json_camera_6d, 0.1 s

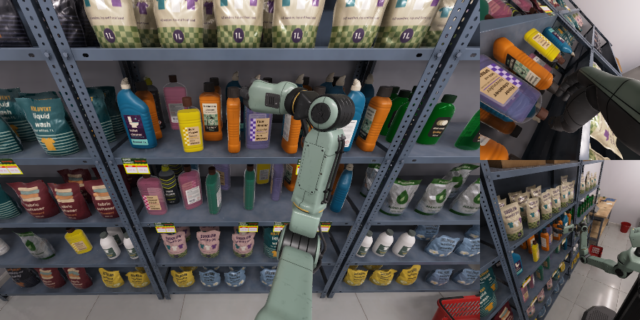R 70 -210 596, 3 -55 83, -100 -1 3, 53, tips 19 20 149, 31 92 150, 8 92 150, -13 49 80. Base. Head 0 31. Camera 1512, 0 -85 -52
{"arm": {"position": [0.070, -0.210, 0.596], "rotation": [0.003, 0.833, 0.554, -1.000, -0.014, 0.027], "gripper": 0.053, "thumb": [0.019, 0.020, 0.149], "index": [0.031, 0.092, 0.150], "middle": [0.008, 0.092, 0.150], "ring": [-0.013, 0.049, 0.080]}, "base": [0.000, 0.000, 0.000], "head": [0.000, 0.550]}

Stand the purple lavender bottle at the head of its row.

{"arm": {"position": [0.070, -0.215, 0.607], "rotation": [0.004, 0.829, 0.560, -0.999, -0.020, 0.036], "gripper": 0.053, "thumb": [0.019, 0.020, 0.149], "index": [0.031, 0.092, 0.150], "middle": [0.008, 0.092, 0.150], "ring": [-0.013, 0.049, 0.080]}, "base": [0.000, 0.000, 0.000], "head": [-0.001, 0.550]}
